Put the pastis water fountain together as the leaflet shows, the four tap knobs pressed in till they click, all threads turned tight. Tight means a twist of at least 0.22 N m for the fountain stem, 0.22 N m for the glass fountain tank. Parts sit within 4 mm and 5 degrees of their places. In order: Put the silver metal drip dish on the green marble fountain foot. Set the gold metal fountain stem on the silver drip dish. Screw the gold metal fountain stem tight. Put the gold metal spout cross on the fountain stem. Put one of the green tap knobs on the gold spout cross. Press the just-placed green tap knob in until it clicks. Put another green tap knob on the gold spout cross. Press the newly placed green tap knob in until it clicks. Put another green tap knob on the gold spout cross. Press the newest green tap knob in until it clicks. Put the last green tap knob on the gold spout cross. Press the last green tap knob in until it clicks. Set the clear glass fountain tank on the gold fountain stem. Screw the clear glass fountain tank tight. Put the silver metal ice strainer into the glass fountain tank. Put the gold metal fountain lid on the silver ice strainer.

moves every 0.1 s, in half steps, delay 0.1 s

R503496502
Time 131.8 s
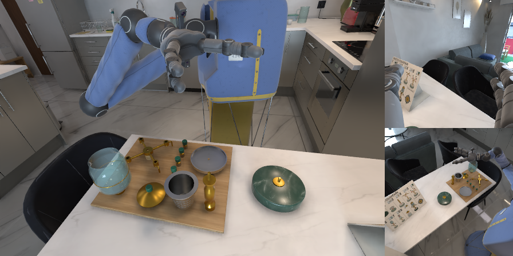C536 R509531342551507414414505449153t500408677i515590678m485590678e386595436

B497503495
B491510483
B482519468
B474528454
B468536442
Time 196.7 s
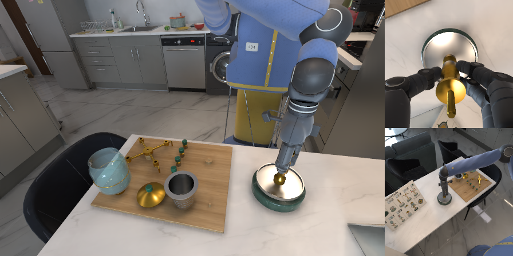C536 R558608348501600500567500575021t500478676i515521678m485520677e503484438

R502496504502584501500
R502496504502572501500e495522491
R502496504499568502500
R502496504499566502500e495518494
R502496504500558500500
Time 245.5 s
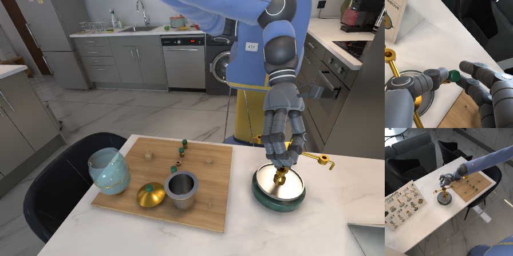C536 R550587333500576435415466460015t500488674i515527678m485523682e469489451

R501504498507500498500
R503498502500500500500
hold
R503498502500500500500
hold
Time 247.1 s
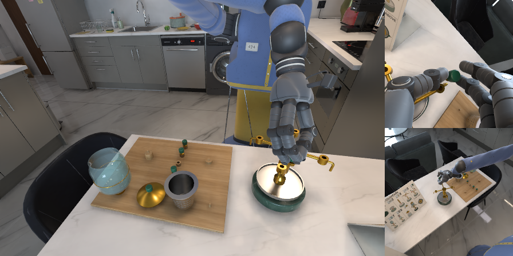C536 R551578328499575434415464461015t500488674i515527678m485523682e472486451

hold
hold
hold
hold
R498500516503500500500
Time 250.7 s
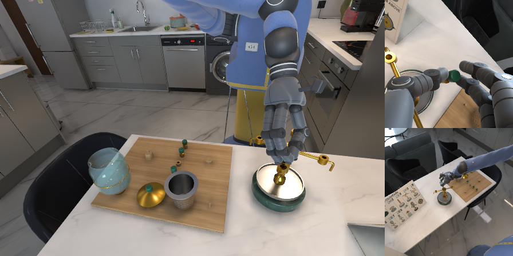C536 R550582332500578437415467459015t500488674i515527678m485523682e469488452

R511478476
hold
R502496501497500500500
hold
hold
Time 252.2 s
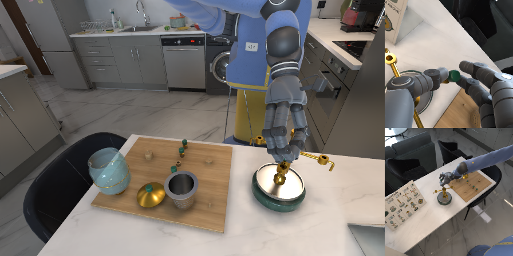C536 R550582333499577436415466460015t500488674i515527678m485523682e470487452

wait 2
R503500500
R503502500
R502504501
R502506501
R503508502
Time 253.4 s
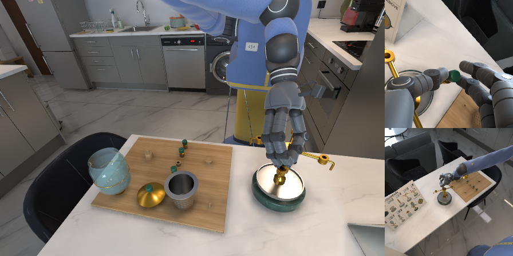C536 R550586332499577436415466460015t500488674i515527678m485523682e469489451

R502502501501500498500
R503502500505500496500
R501502498506500495500
R501504498506500495500
R503498502498500503500
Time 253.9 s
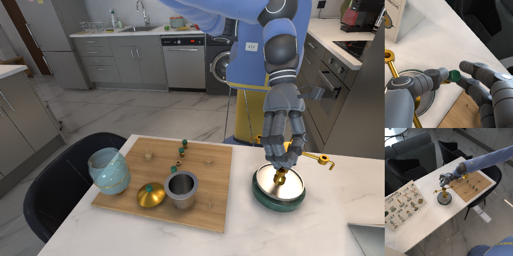C536 R550587332501579438414469459014t500489674i515527678m485523682e469491451

hold
hold
hold
hold
hold
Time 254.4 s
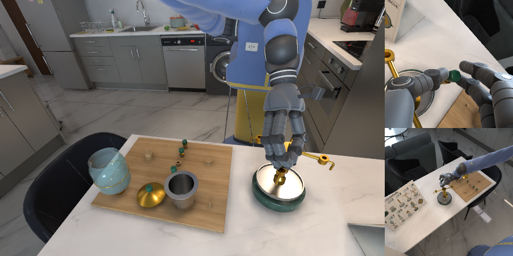C536 R550587332500578437415467460014t500489674i515527678m485523682e469490450

R503480500
R504462495
R508456483497500500500
R510464475496500502500
R509478479
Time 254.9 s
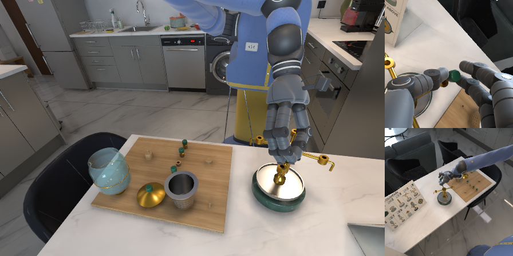C536 R551580330500577436415467460014t500488674i515527678m485523682e470488451

hold
hold
hold
hold
hold
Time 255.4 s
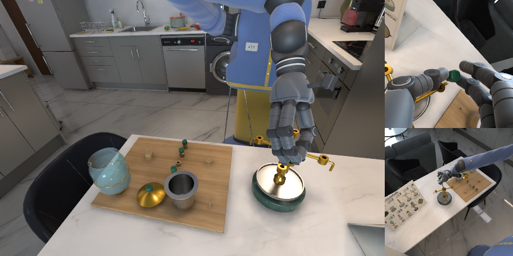C536 R551579328499577436415466460014t500488674i515527678m485523682e472487451

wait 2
R501498511497492508500
R500498523495486514500
R500500526492482517500
R500502520492480519500
R501510516495482516500
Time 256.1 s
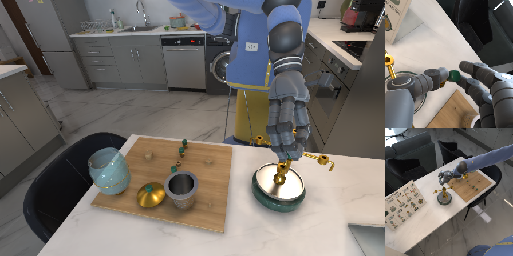C536 R551579331499574433422458455014t500488674i515527678m485523682e470485453

R503514512496486512500
R501516508
R501514506
hold
R503500502
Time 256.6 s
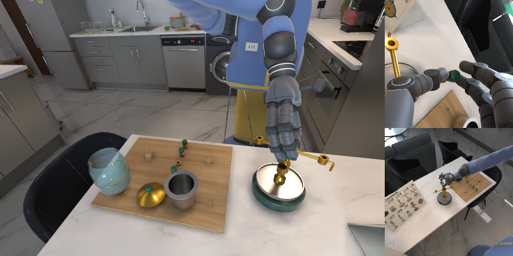C536 R550583334499572430431449449014t500488674i515527678m485523682e469485454

hold
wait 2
R503498500
R503500500
R504504501
R504506501
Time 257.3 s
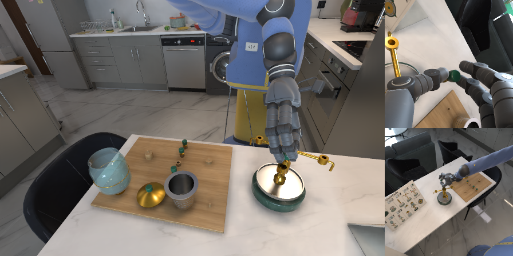C536 R550583334499572431431449449014t500488674i515527678m485523682e469486453

R502506501
R502506501
R502506501
R504506501
R504506501
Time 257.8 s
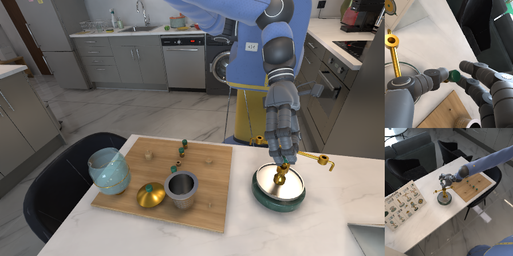C536 R550586333499572430431449449014t500488674i515527678m485523682e469487453

R503506502
R502504501
R501502498504500498500
R501502498506500495500
R501504498506500495500
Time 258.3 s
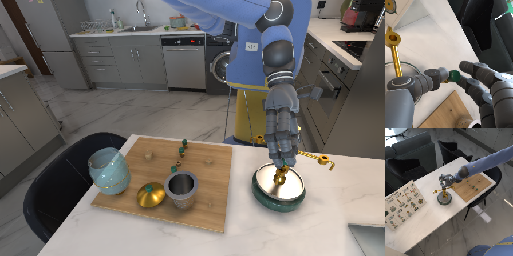C536 R550587333499573431430450448014t500489674i515527678m485523682e469488452

R500504500505500496500
R503496502500500500500
hold
hold
hold
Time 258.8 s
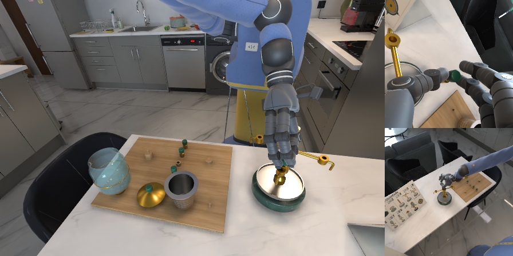C536 R550587333501574433429453447014t500489674i515527678m485523682e468489452

hold
hold
R503488502502498501500
R502478501499498504500
R500478503495498506500
R502484504494498505500
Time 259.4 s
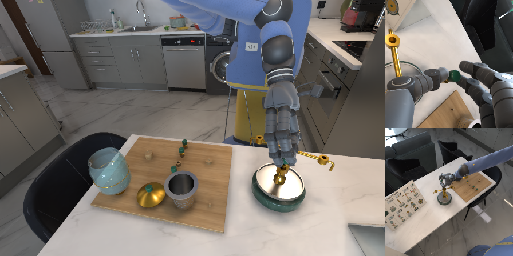C536 R550585333501574433430452447014t500489674i515527678m485523682e468487453

R502492501494498505500
R500498500496498505500
hold
hold
hold
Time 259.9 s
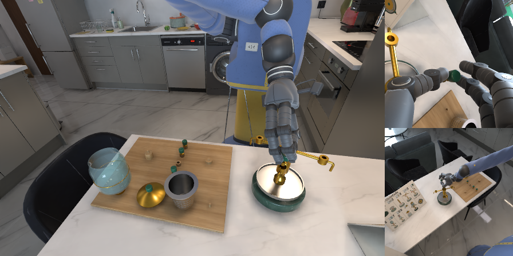C536 R550584333499572430433447447014t500489674i515527678m485523682e468486454

R504498501
R506500502
R504502501
R504504501
R503508502
R503508502
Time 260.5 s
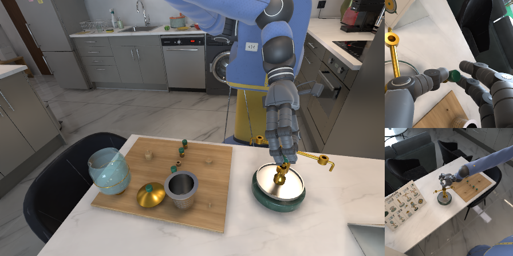C536 R550585333499571430433447447014t500489674i515527678m485523682e469486453

R502508501
R502508501
R502506501
R504504501
R504504501
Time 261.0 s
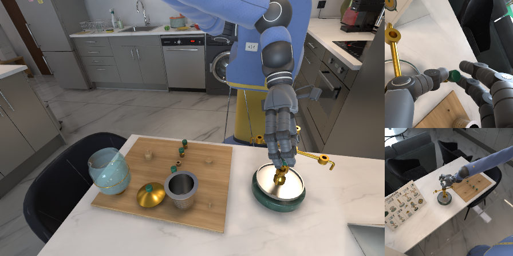C536 R550588333499571430433447447014t500489674i515527678m485523682e468488452

R503504500502500497500
R503496502501500498500
R503496502
hold
hold
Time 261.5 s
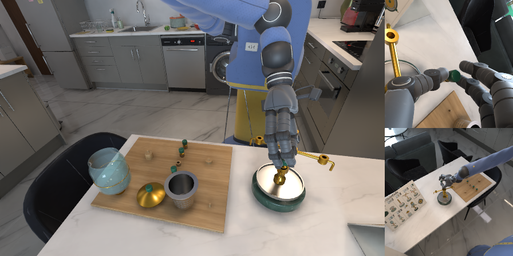C536 R550588333499572430433448447014t500489674i515527678m485523682e468488452

hold
hold
R502498501501500498500
R502500501500500500500
R503500500499500502500
R503502500502500501500
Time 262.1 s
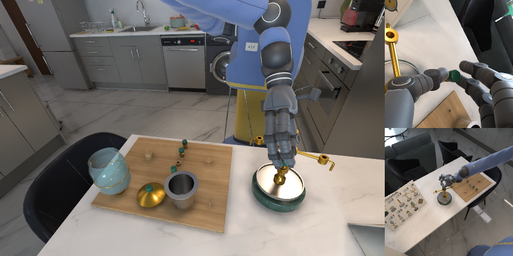C536 R550588333500572430433448447014t500489674i515527678m485523682e468488452

R503498502500500500500
R503496502500500500500
hold
hold
hold
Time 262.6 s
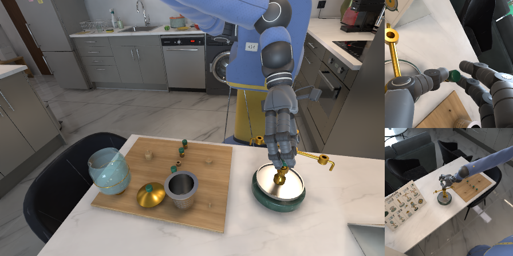C536 R550588333500572431433449447014t500489674i515527678m485523682e468488452

hold
R503498500501500498500
R503500500
R501502498
R501504498504500498500
R503498502500500500500
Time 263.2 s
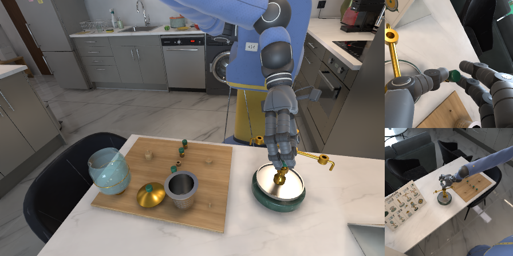C536 R550588333500573431432450446014t500489674i515527678m485523682e468489452

R503496502
hold
hold
hold
hold
Rt500494503m500484495
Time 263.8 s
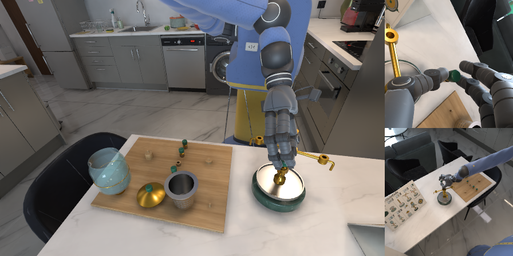C536 R550588333500573431432450446014t500489674i515527678m485523682e467489452

Rt500497501m500493498
Rt500501499m500501500
Rt500502498i500502500m500504500
Rt500500499i500504500m500505500
Rt500497500i500505500m500504500
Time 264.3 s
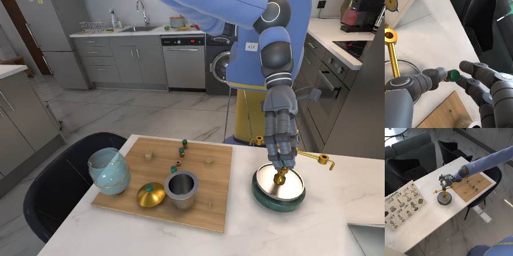C536 R550588333500573432432450446017t500486674i515527678m485524682e467489452

Rt500488501i500507500m500510498
Rt500484502i500503500m500505497
Rt500482503i500499500m500501497
Rt500484502i500496500m500497498
Rt500486502i500494500m500497499
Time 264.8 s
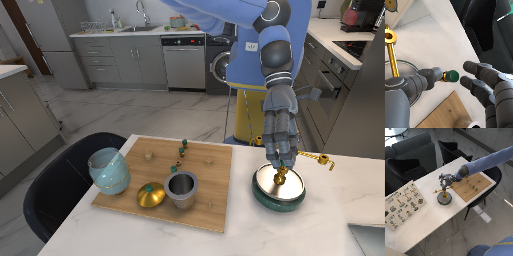C536 R550588333501573432432450446034t500477675i515533678m485531680e467489452

R505486504t500488502i500495500m500497499
R503460502t500489502
R497444500t500498501
R494446498t500506499
R486464495t500508499
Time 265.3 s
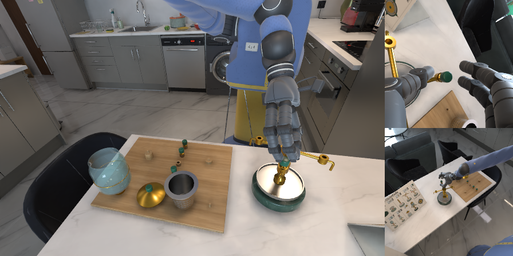C536 R549581333501573432432450446043t500463678i515527678m485528678e467485455

R477482490t500507499
R474494488
R477500490
R488504496
R497510500
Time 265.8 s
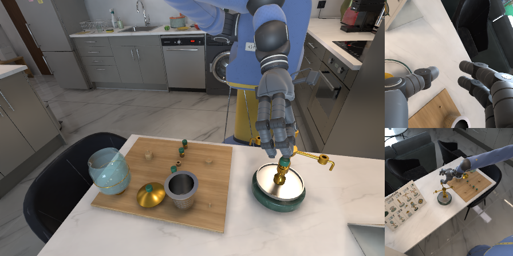C536 R543577330500573431432450446034t500471677i515527678m485528678e464485457

R501514498
R501516496
R500518497
R501518498
R502514501t500498501
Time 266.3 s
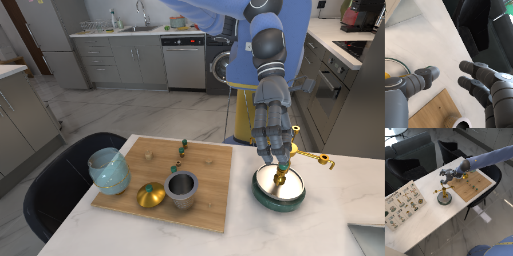C536 R542581329500573431432450446032t500473676i515527678m485528678e463487456

R504514501t500495502
R504512501t500492503
R504510501t500490503
Rt500488503
Rt500486504
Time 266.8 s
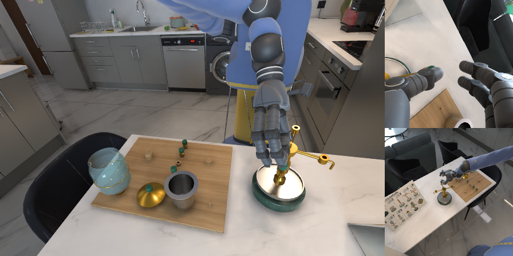C536 R542582329501573431432450446026t500479674i515527678m485528678e463489456

Rt500484504
Rt500483504
R503510502t500482504
R503514502t500481505
R503516502t500480505
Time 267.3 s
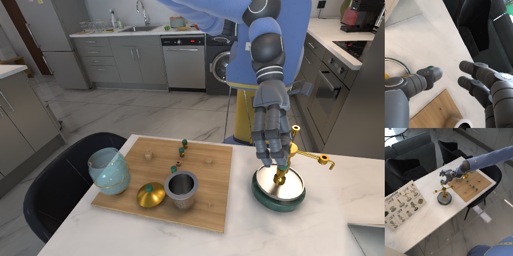C536 R542582329501572431432450447027t500478674i515527678m485528678e463489456

Rt500479505
Rt500477506
Rt500476506
Rt500474506
R503504502t500470505i500503500m500503500
R503486502t500468504
R502464507500504500500t500469503i500503500
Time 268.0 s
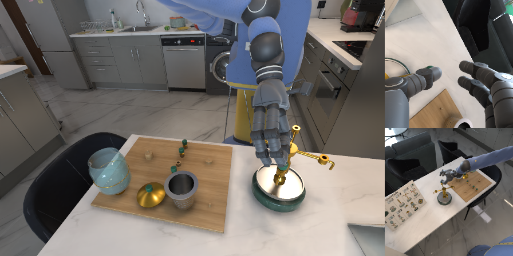C536 R542581329501572431432450447031t500475676i515527678m485528678e463488456

R496448515497512498500t500473502
R475460529492520494500t500485500e484482523
R450492542487528490500t500514499e463496532
R431526550487530487500t500522498
R427548552489526489500t500520498
